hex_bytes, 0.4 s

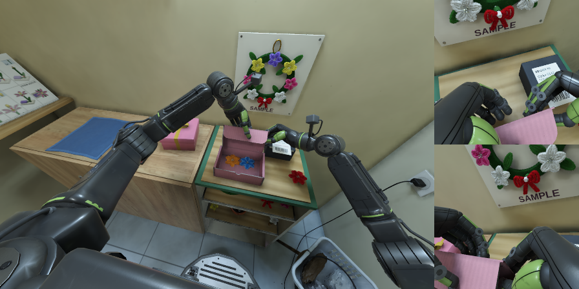R 174 396 428, -86 50 10, 13 2 99, 1, tips 15 33 124, 20 49 125, 4 49 124, -12 49 120, -28 49 110. L 123 368 428, 40 80 -44, -22 -38 -90, 43, tips 15 -18 124, 21 -76 125, 4 -76 125, -13 -76 122, -28 -78 109. Base. Camera 1345, 0 71 70, 100 0 0

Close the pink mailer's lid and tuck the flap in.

7FA7828137257E969CFFF7F67F18178008008008008008008087F27FE8008008007BD8CD83F97878D8829E280084480280084680180083180080082F80080082D800800800800
